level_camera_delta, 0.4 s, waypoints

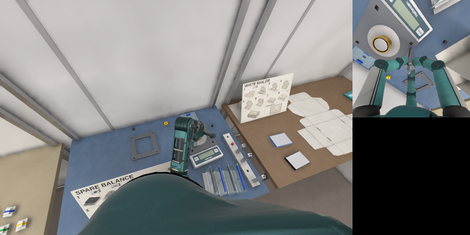R 87 688 342, 0 100 1, -78 0 -63, 14, tips 0 -17 152, 11 6 151, -14 8 152. Base. Camera 875, 0 81 59, 100 0 0

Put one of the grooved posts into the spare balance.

R503501499501498500486t499514493i491495495m514487490 B500500500
